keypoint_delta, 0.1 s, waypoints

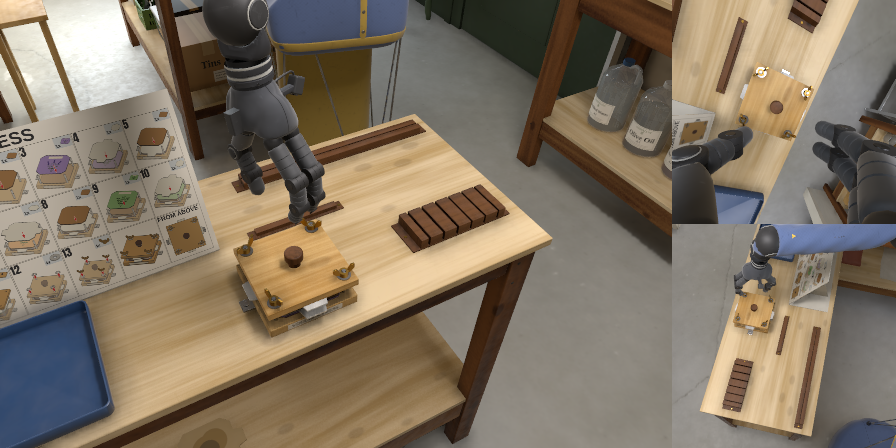R -86 543 616, 13 98 -12, 72 -18 -67, 80, tips 0 -52 176, 15 50 178, -15 50 178. Base. Camera 1626, 0 70 71, 100 0 0

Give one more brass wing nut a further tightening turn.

done
